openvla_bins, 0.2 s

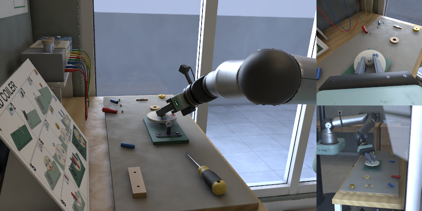R 15 19 1034, -68 37 63, 59 -25 77, 23. Base. Camera 429, 3 -95 -32

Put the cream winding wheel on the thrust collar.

128 133 130 128 128 128 1 128 128 128
